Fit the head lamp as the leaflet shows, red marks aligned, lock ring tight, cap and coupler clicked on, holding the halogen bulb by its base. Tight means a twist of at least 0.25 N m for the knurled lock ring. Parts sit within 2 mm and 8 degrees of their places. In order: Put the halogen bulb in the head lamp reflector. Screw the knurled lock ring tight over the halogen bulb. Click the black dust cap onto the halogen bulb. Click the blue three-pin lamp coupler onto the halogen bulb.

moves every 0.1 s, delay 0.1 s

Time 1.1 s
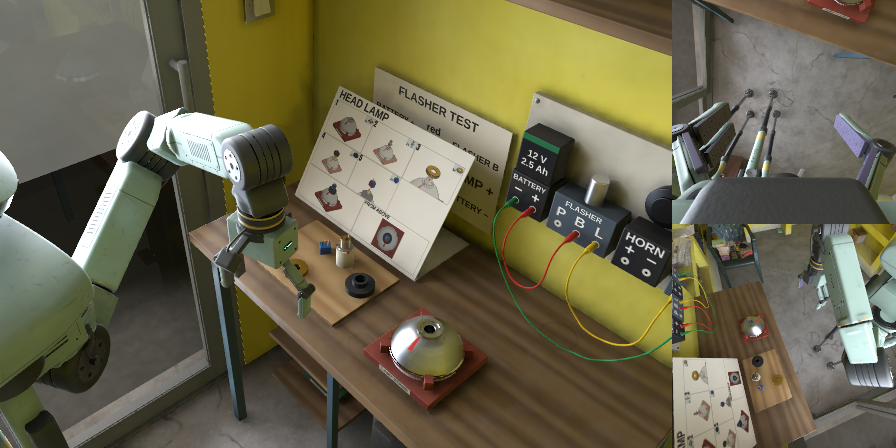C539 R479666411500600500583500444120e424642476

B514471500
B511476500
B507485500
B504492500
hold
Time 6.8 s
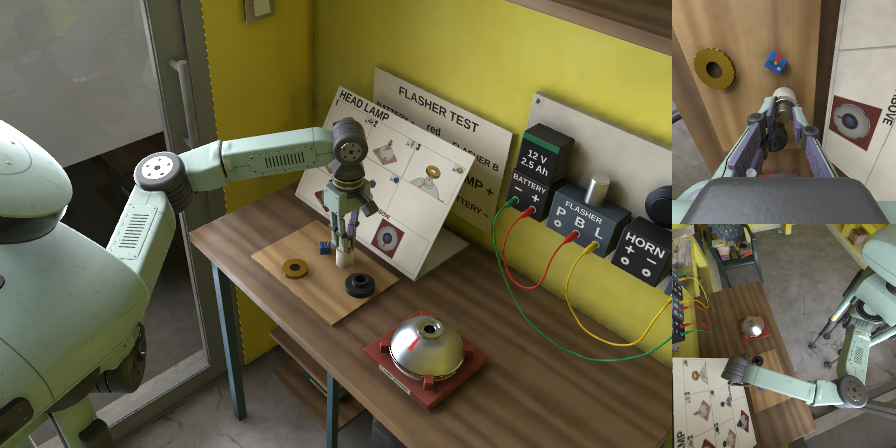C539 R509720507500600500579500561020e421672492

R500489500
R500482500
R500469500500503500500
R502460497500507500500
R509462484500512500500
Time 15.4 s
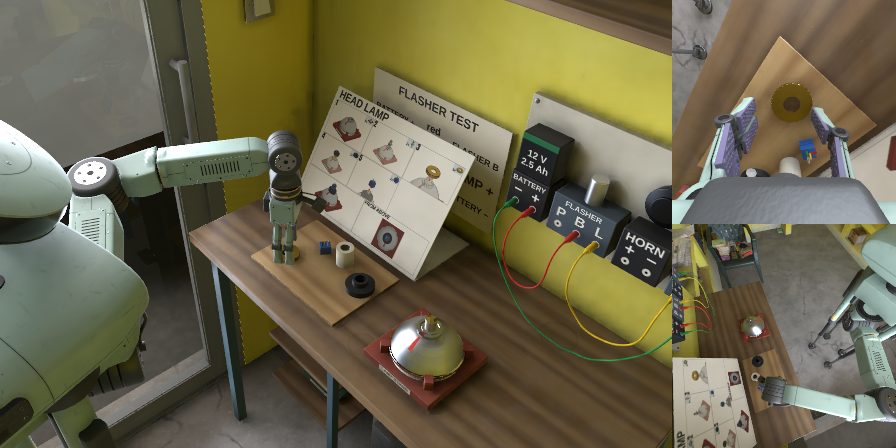C539 R477728511500600500519500598070e389674490

R498497506500477500500
R497499507500472500500
R497503506500474500500
R498503504500483500500
hold
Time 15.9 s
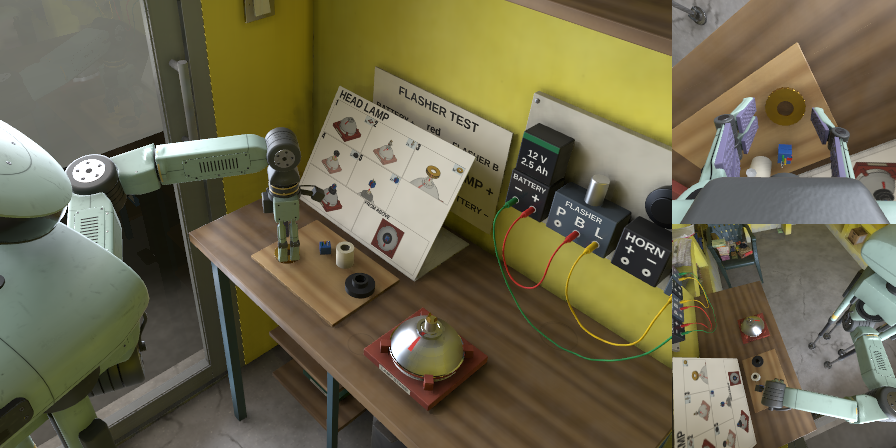C539 R476728513500600500480500598070e389673489

hold
R501506500
R501511500
R500512500
R500509500
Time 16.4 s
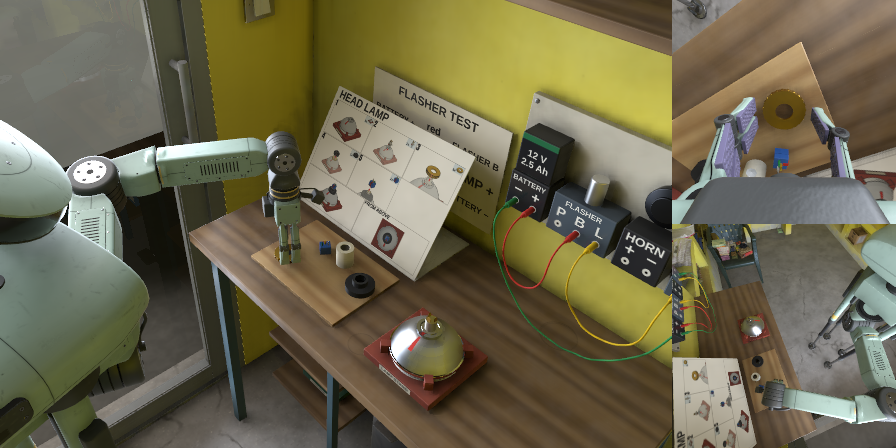C539 R476731514500600500478500597070e389674489

hold
R500502500
R500500500500500500460
R500500500500500500460
R500500500500500500460
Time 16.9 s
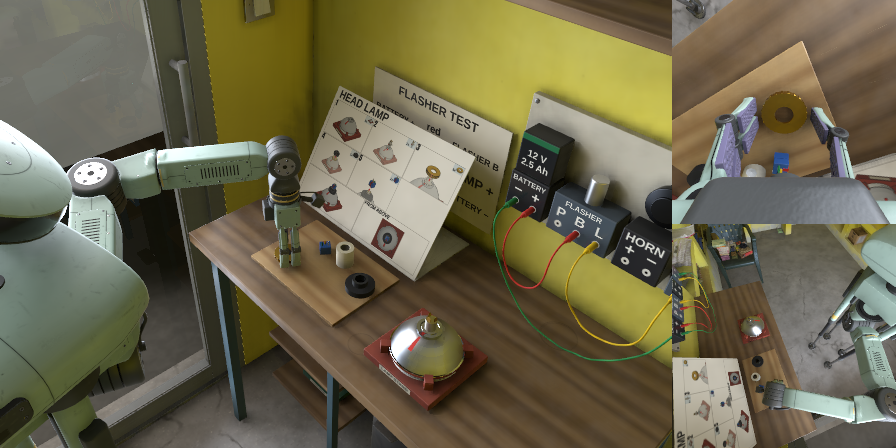C539 R476733514500600500478500598066e389675490

R500500500500500500460
R500500500500500500460
R500500500500500500490
R500500500500500500490
R500500500500500500490
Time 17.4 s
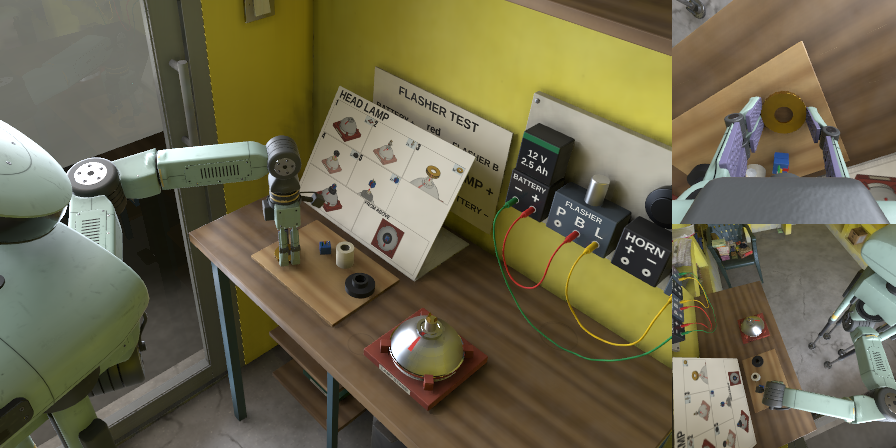C539 R476733514500600500478500598055e389675490

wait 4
R500499500
R500496500
R500489500
R500480500
R501468499500499500500
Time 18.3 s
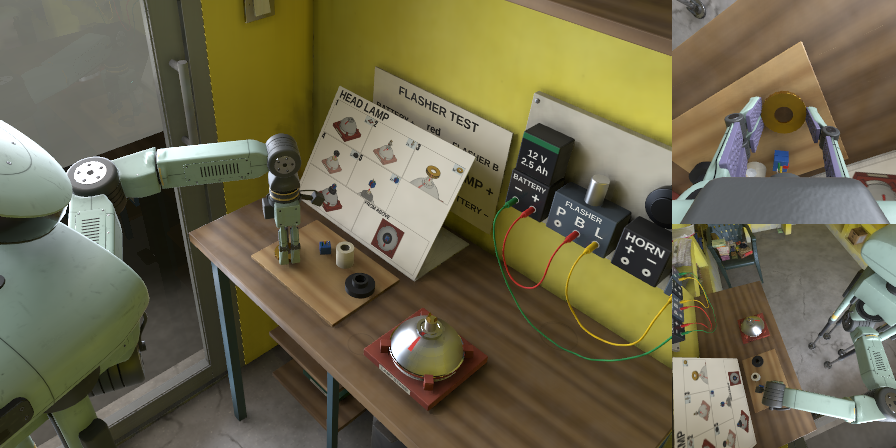C539 R476731514500600500478500598055e389674489

R504459497500498500500
R513459487500497500500
R523464476500496501500
R530473469500495501500
R534479466500494500500
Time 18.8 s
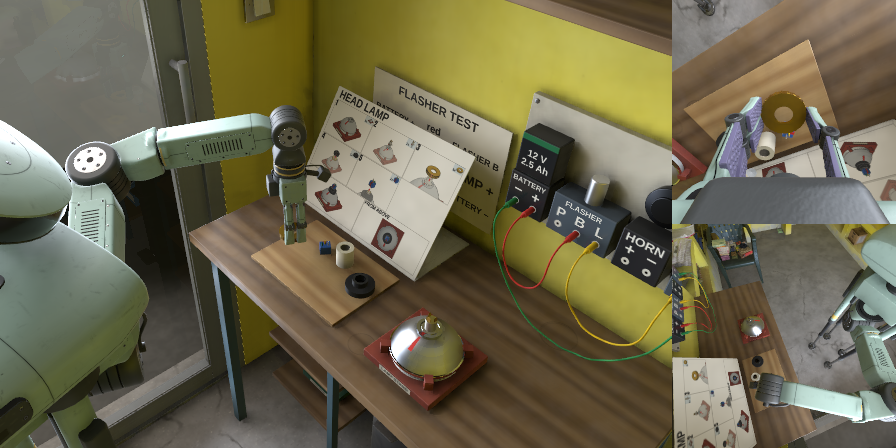C539 R481712508500600500474500596055e394664488

R536483463500494500500
R536486463500494500500
R537488462500494500500
R536491463500494500500e535492497
R537492463500494499500
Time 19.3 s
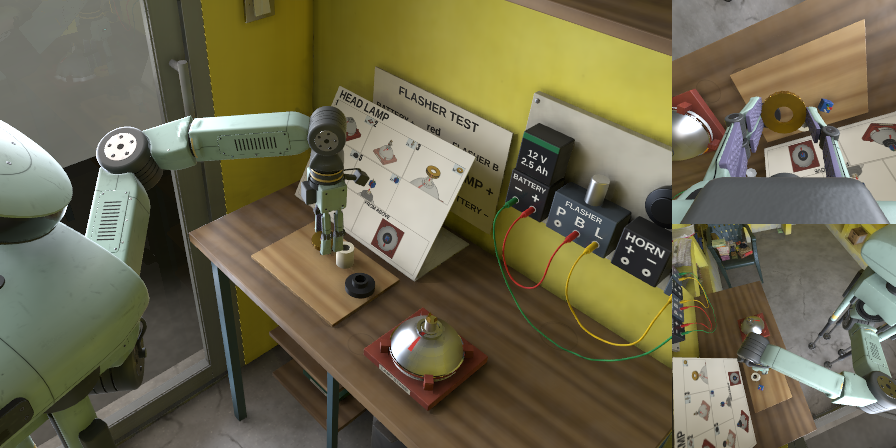C539 R500703489499600500463499593055e411655487

R538493463499494499500
R538494462499494499500e542505496
R538495462500494500500e543508495
R537497462500494500500
R537497463500494500500
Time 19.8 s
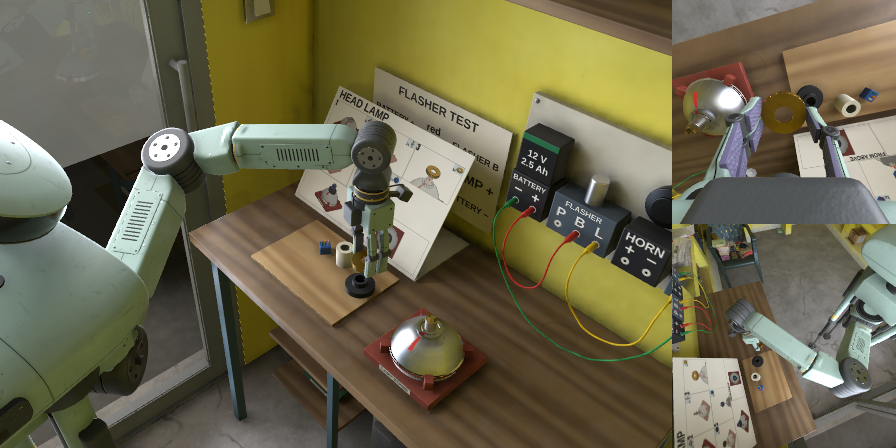C539 R520699469499600500453500588055e433655484

R537499462500494499500
R537501463500494499500
R535503464500495499500
R532505467500496499500
R524508475500497499500
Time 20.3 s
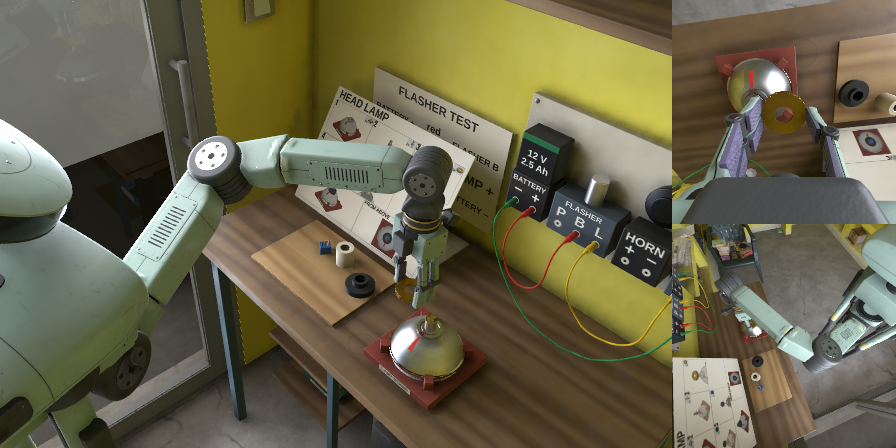C539 R539699449499600500444500583055e454653474

R515509485500498499500
R507506494500499499500
hold
hold
hold
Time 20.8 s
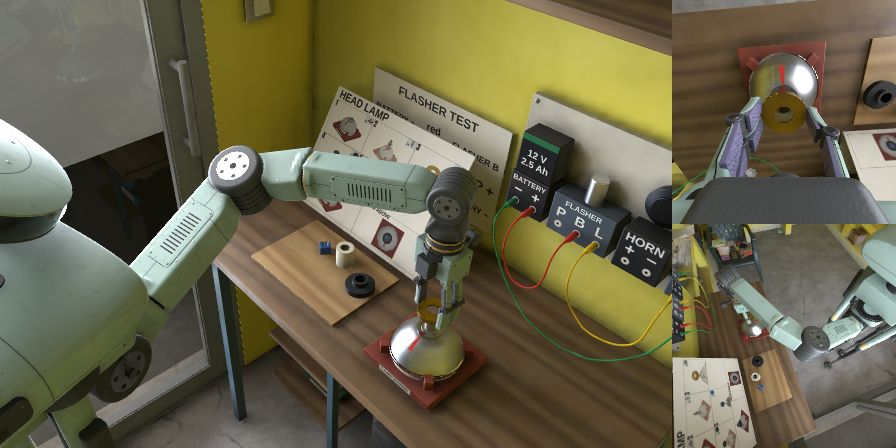C539 R546703441500600500441500581055e462655469

R500505500
R500510500
R500512500
R500511500
R499508500
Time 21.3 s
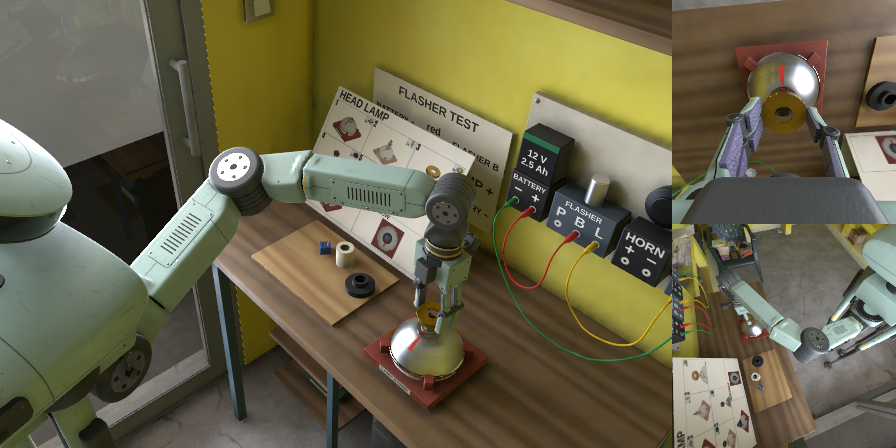C539 R547706441500600500441500581055e462656470

R499506500
R500504500
R500503500
R500502500
hold
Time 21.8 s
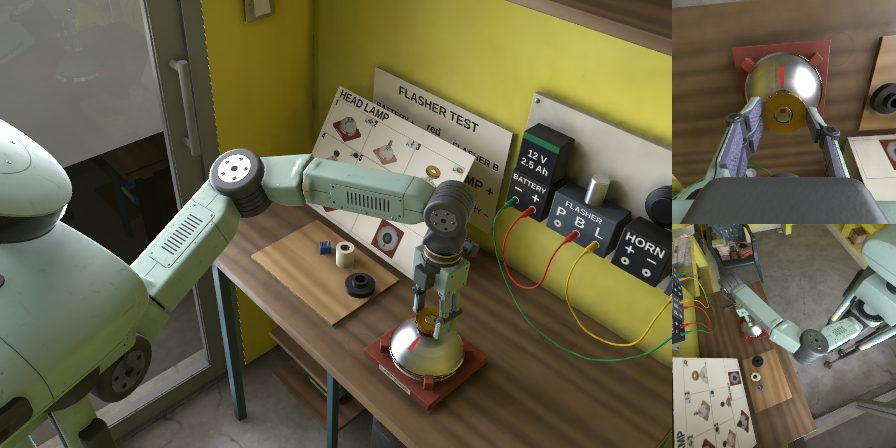C539 R546709441500600500441500581055e461657471

hold
R500505500
R500509500
R500510500
R500508500
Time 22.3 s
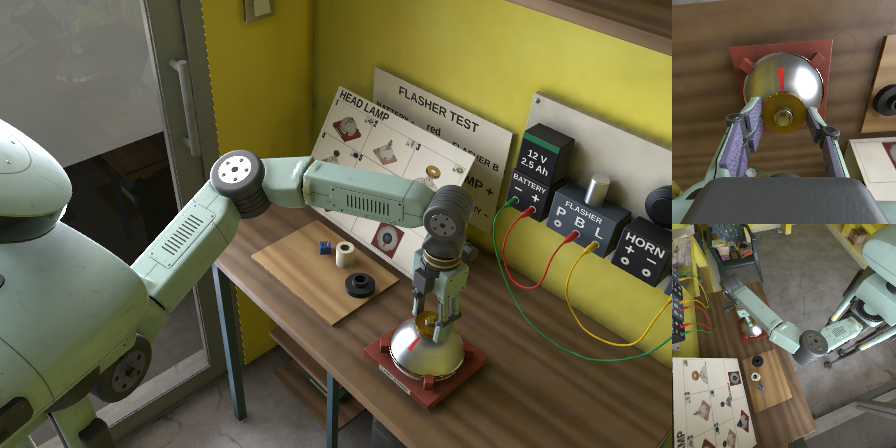C539 R546712441500600500441500581055e461658471

R500505500
R500504500500502500500
R500502500501512500500
R500502500501526500500
R500502500500540500500
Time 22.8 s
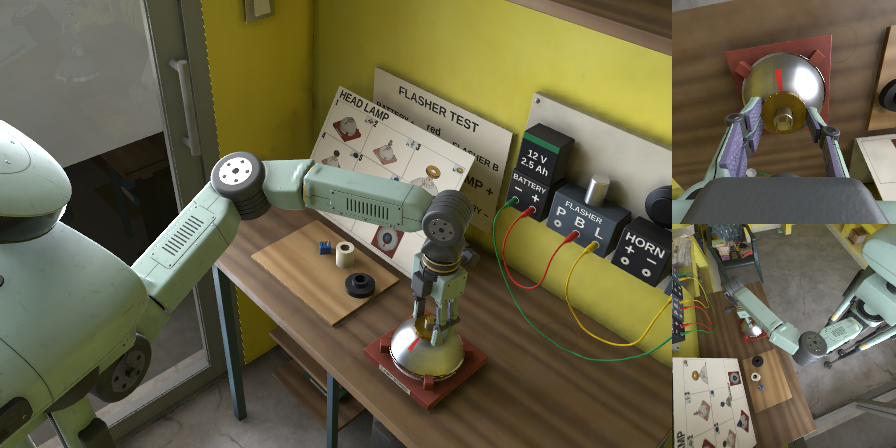C539 R546713441500600500451500587055e462659472

R500502501500551501500
R500502501500555501500
R500502500501556500500
R500502500501556500500
R500502501501557500500
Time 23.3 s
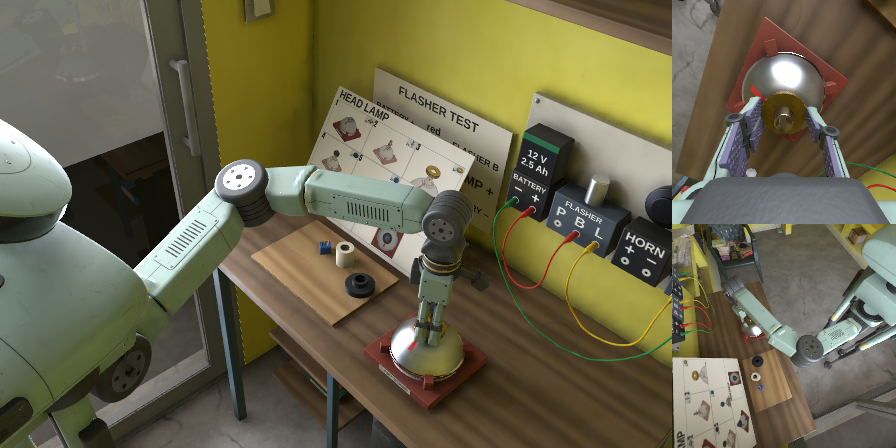C539 R546713441500600500540500592055e463664473

R499502501501557500500
R499501501500557500500
R500501501501558500500
R500501501501558500500
R500501501500556500500
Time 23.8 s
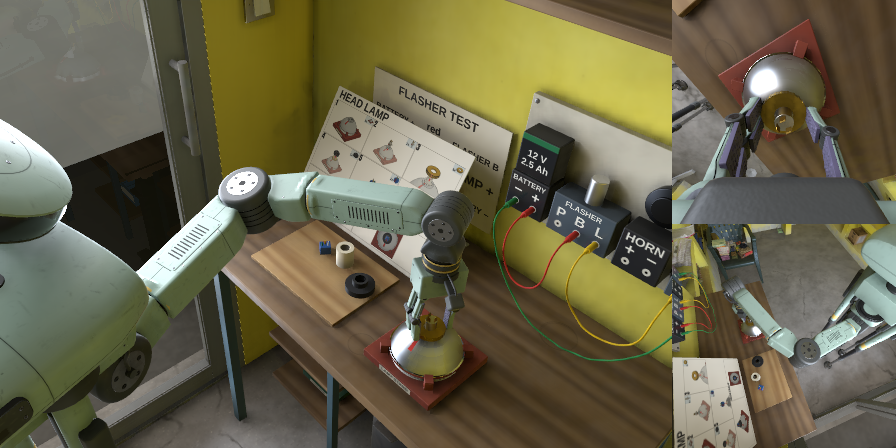C539 R546714441500600500599500512055e464669474

R500501501500555500500
R500501501500556500500e498497500
R500501501500555500500
R500500501501549500500
R500500501501539500500
